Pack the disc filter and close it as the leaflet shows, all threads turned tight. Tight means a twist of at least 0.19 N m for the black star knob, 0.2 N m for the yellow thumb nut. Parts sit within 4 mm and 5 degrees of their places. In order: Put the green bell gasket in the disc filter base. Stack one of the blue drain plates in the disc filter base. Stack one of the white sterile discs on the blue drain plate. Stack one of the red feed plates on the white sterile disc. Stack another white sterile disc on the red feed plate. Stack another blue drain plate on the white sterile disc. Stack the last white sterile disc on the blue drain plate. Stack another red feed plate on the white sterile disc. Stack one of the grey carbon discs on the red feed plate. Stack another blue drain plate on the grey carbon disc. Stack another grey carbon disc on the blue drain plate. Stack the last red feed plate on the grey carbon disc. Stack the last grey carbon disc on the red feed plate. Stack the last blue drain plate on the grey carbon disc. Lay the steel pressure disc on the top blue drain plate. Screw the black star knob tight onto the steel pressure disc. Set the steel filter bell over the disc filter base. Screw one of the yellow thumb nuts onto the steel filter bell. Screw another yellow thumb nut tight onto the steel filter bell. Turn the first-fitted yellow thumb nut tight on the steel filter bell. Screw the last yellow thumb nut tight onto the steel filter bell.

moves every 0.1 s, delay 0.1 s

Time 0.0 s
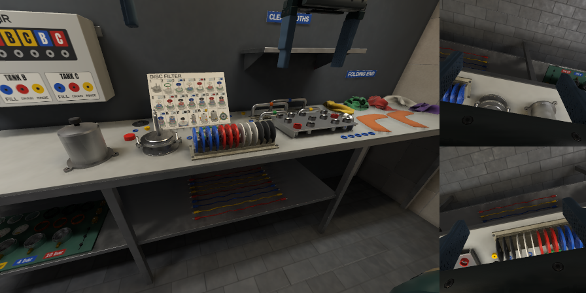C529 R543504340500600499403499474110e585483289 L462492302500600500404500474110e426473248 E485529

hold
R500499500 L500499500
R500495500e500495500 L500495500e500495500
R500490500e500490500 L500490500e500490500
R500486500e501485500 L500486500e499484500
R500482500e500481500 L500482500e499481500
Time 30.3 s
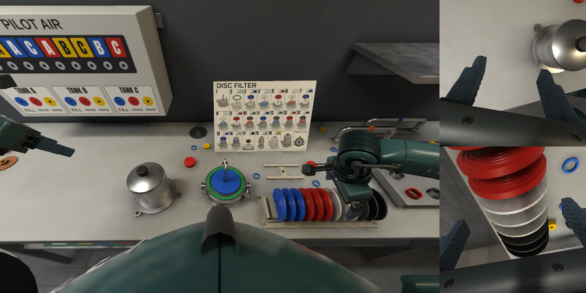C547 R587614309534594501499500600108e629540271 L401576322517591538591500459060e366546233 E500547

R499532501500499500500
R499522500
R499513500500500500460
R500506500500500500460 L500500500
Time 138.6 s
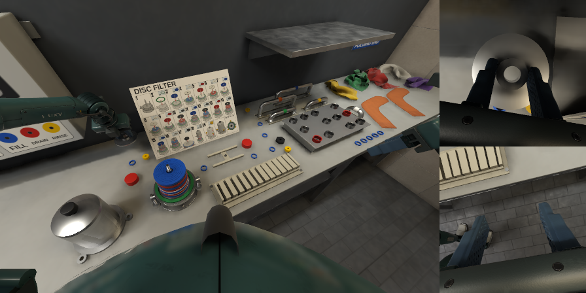C547 R598575324482591538590500544060e635530232 L400615376490592538596499528035e386536291 E500547

L517460465
L515464468
L511473476
L507483485
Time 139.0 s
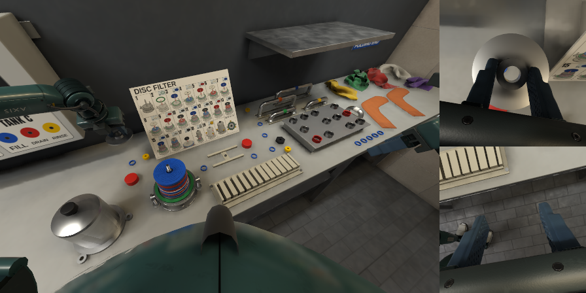C547 R598575324482591538590500544060e635530232 L407599362490592538596499528035e378528279 E500547

L503492494
hold
hold
B500500501
B500500508
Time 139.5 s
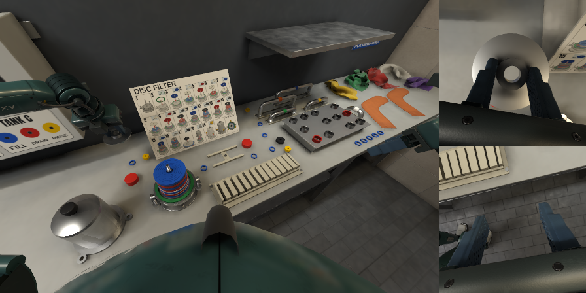C547 R598575324482591538590500544060e635530232 L408596359490592538596499528035e377527277 E500547

B501501522
B502502538
B502503552
B502503562
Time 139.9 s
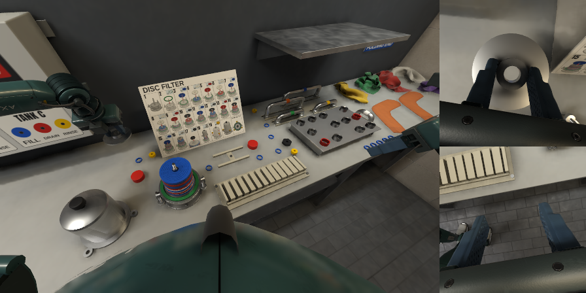C547 R598575324482591538590500544060e635530232 L408596359490592538596500528035e376527277 E500547

L500499499 B503503569
B503503572
B503503571
B503503566
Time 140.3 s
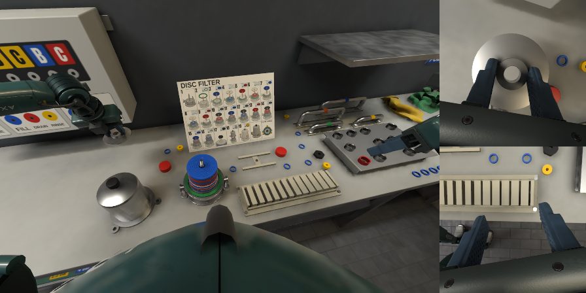C547 R598575324482591538590500544060e634530236 L408596359490592538596499528035e375527273 E500547

L500499499500500501500 B502502556
L501499500 B502502544
B501501530
B501501514
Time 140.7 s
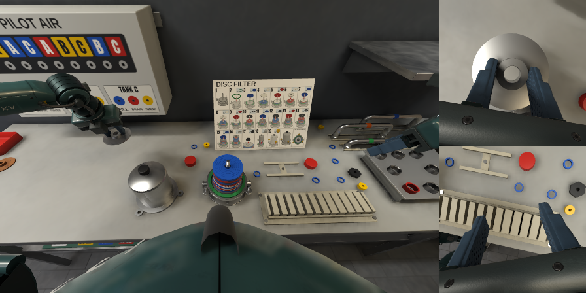C547 R598575324482591538590500544060e635530232 L408597359489592538596500528035e377527277 E500547

hold
hold
hold
hold
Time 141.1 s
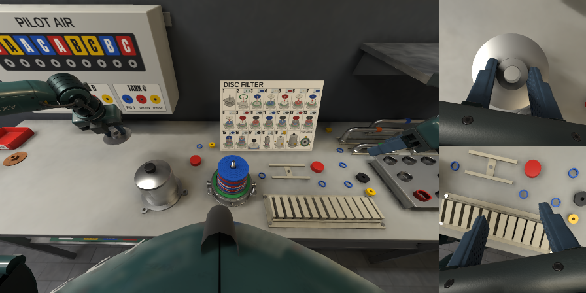C547 R598575324482591538590500544060e635530232 L408596359489592537596500528035e377527277 E500547

hold
R505505502500502500503 L509498497500502500500
R512513504500504500500 L521497493500505500500
R523524508499507500500 L538496489500510500500
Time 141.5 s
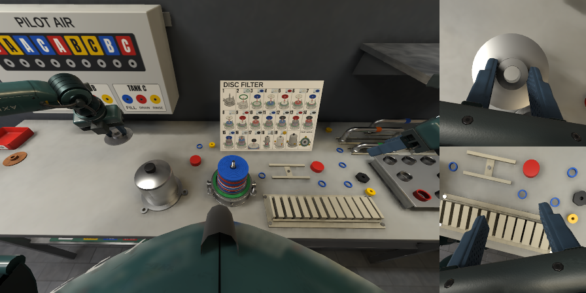C547 R600577324482591538591500542063e635530232 L411596358490592538597500526035e377527277 E500547

R533533511499510500500 L552495485500514500500
R538539513499512500500 L561494482500516500500e513490516
R540542514499512499500 L563494480500516500500
R541542514500513499500 L564493480500516500500
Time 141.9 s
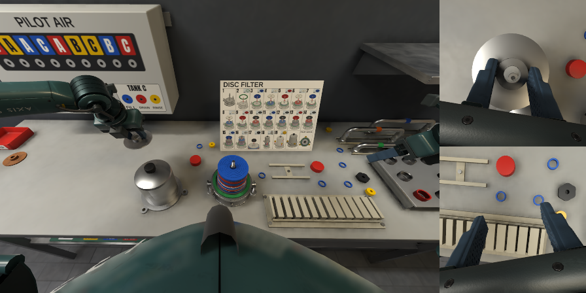C547 R613591329488591539596501528063e635531234 L433594352497592539600500506035e380525281 E500547

R541542515500513499500 L565494480500517499500
R540542515499513500500 L565494480500517499500e527490526
R537542514499512500500 L564494480499517500500e533488528
R530541513500510499500 L563494480499516500500e537490528
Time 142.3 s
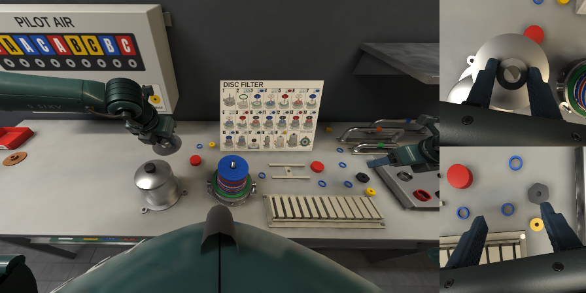C547 R630609336496592539600501510063e636536241 L460592344507592539598500481035e390521292 E500547

R522540513500507499500 L564494480500516499500e539492526
R512537511500504500500 L563494480500517499500e541493524
R506533509500502500500 L564494480500517499500e546495523
R502524507 L562496481500516500500e546498521
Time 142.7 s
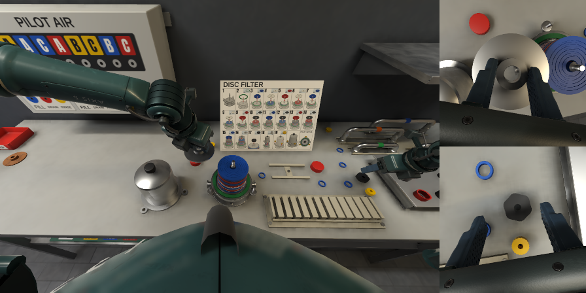C547 R638626341499592539600500501063e635544250 L487590336516592535591500458035e406517303 E500547

R500515505 L556500484500514500500e544500517
R500506502 L538507493500509499500e532504511
R500502500 L521513500500505499500
L507510503
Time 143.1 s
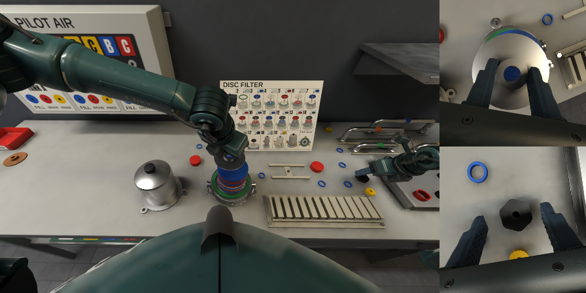C547 R638632343500592539600500500063e634548253 L508592331522592532582500443035e424517311 E500547

hold
L499500500
hold
hold
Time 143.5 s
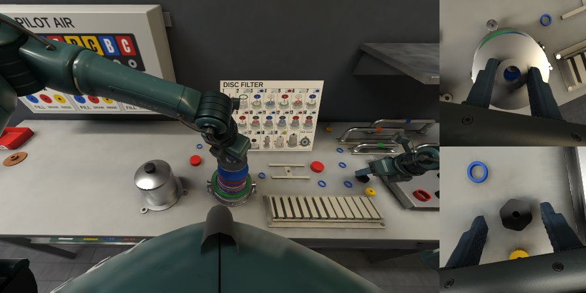C547 R639632343500592539600500500063e634548253 L509593332523592532582500442035e426519312 E500547

hold
hold
R500499500 L500499500
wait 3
L502505500
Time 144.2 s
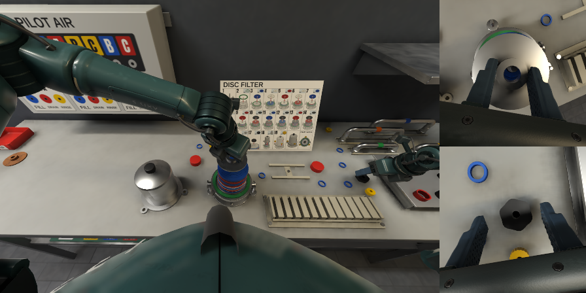C547 R639631343500592539600500500063e634548253 L509593332522592532582500442035e426519312 E500547

L504511500
L503518500
L502521500
L501516500
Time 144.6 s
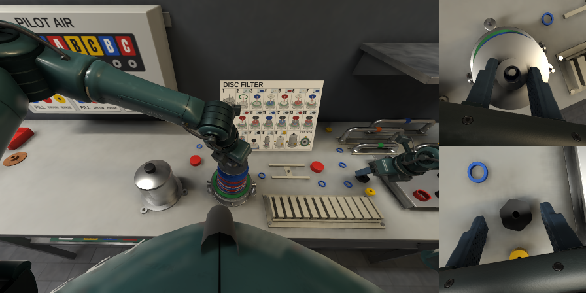C547 R639631343500592539600500500063e634548253 L510599332522592532582500442035e428522313 E500547

L500510500501500500514
hold
L500501500500500500500
hold
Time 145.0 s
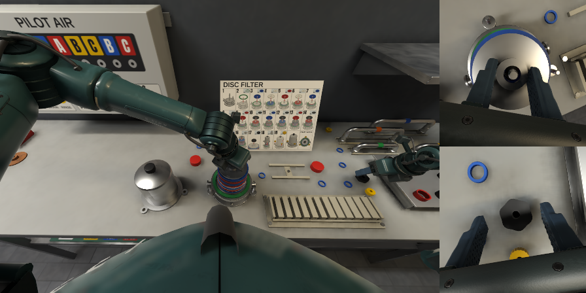C547 R639631343500592539600500500063e634548253 L510603332522592532582500442035e429525314 E500547

hold
hold
hold
hold
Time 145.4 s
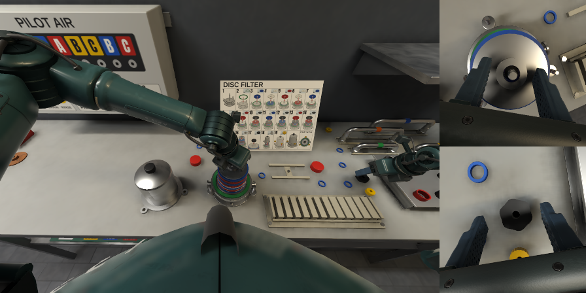C547 R639631343500592539600500500063e634548253 L510603332522592532582500442049e429525314 E500547

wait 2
R501504501500498500495
R501509501500496500500
R501514500500495500500
R501517500500494500500
R500515500
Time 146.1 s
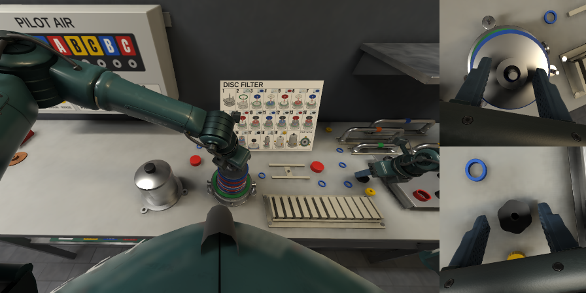C547 R639635343498592539600500505058e634550254 L510603332522592532582500442049e429525314 E500547

R500510500500498500460
R500505500500499500460
R500501500500500500460
R500500500500500500460
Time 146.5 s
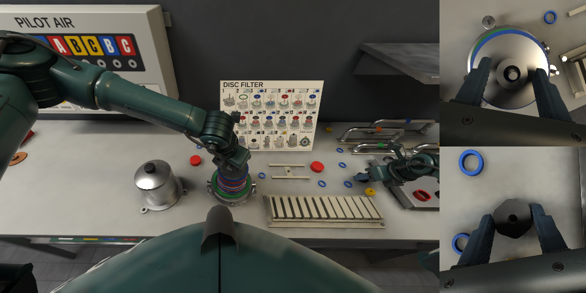C547 R639640343496592539600500509042e633552256 L510603332522592532582500442049e429525314 E500547

R500500500500500500490
R500500500500500500490
R500500500500500500490
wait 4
R500489500 L500493500
R498478500 L499485500
R487469498500499500500 L497474499
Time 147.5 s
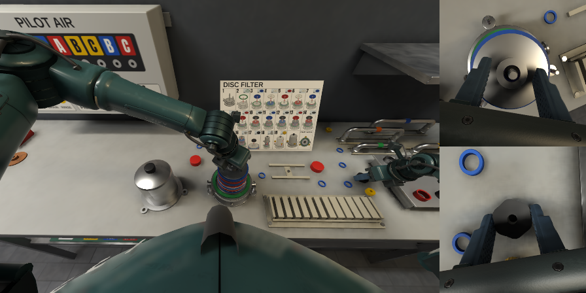C547 R639638343496592539600500509041e633551255 L510602332522592532582500442049e428525314 E500547

R474467496500498500500 L492467498500501500503e488479492
R458470494500496500500 L479469497500503500500e474480488
R445477492500495500500 L464478496500504500500e460487484
R438481492500494500500 L451487495500505500500e448495478
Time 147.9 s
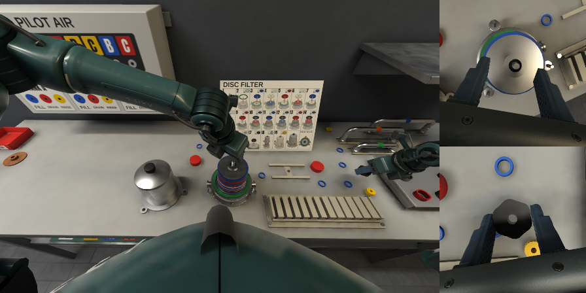C547 R629625341495592539599500512041e635545250 L506590331523592532581500441052e422517311 E500547

R437482491500494500500 L443492494499506500500e442501471
R437482490500494500500 L440494493499506500500e440505464
R437481491500494501500 L440495492500506500500e441508457
R437481491500494501500 L439495493500507500500e445512451
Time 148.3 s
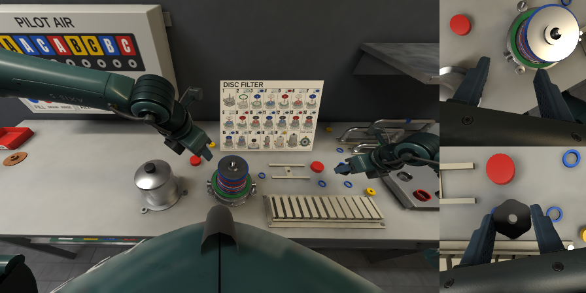C547 R603617337493592539598499521041e635543249 L483586328526592529576500434052e398517298 E500547

R437482491499494500500 L440495493500507501500e450515447
R437482491500494500500 L442497493500506501500e459518447
R437482491500494501500 L447500494499506501500e467519450
R437481491500494501500 L457507497499505501500
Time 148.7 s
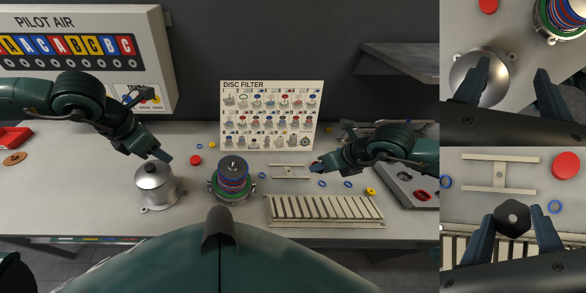C547 R579610333490592538596499528041e633548257 L462583325529592528569500428052e377523276 E500547

R438482491500494500500e480518545 L470514500500503501500
R437482491500494500500 L485523502500502500500
R438482491499494500500 L497527504
R438482491499494501500 L502523504
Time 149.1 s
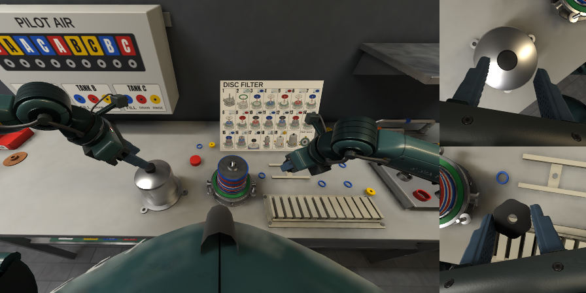C547 R549601328486592537593499538041e625557276 L445589324530592525565500424052e371530264 E500547

R437482491500494501500 L503515503
R439484492500494500500 L501507501
R445489494500495500500e451502541 L500502500
R462501499500497501500
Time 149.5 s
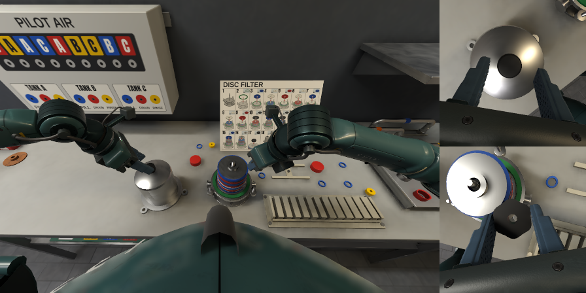C547 R523593324483592535589499546041e605562297 L446596325530592525564500424052e371531267 E500547

R480511503500498501500
R493511503
hold
hold
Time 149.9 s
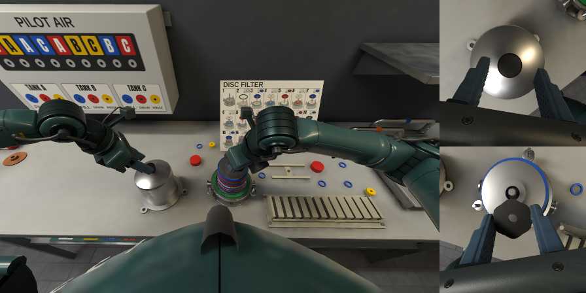C547 R512595324481592534588500548041e595564304 L446596325530592525564500424052e371531267 E500547

R500500500
R500500501
R499500504
R497500507
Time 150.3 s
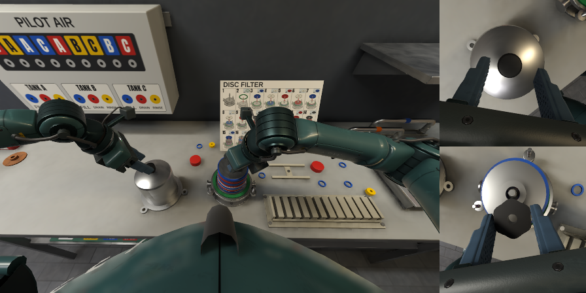C547 R512595324481592534588500548041e596564303 L446596325530592525565500424052e371531267 E500547

R495500512
R494501516
R495504514
R497506509
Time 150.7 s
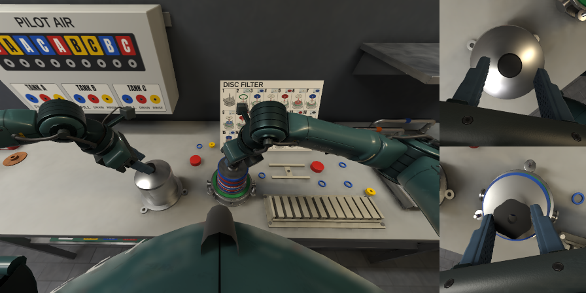C547 R510596329481592534587500548041e594564305 L446596325530592525565500424052e371531267 E500547

R499508504
R500509501500501500500
R500508499500507500500
R500505500500513500500
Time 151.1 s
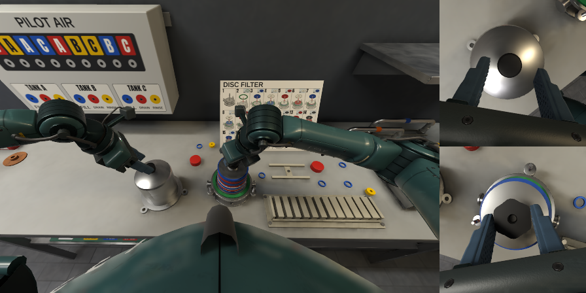C547 R509599331482592534588500547041e593565305 L446596325530592525565500424052e371531267 E500547

R500501500500517500500
R500501500500519500500
R500501500500519500500
R500501500500517500500e489497506
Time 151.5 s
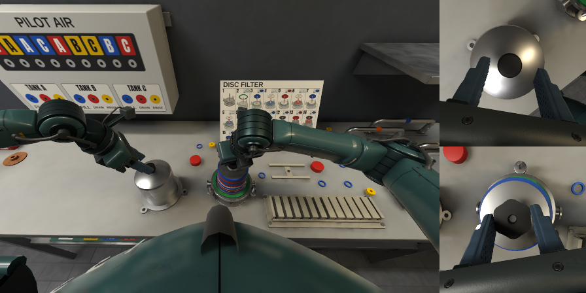C547 R510600331491592538597500523041e588567306 L446596325530592525565500424052e371531267 E500547

R500501500500513500500e493492506
R500501500500508500500
Re499497502
R500501500500501500500
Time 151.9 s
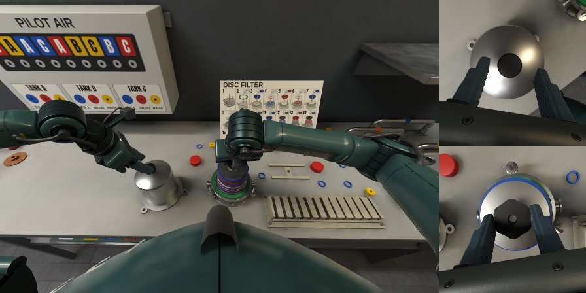C547 R510600331497592539600500507041e585566308 L446596325530592525565500424052e371531267 E500547

hold
hold
R503505509500500500510
R505507518500500500506
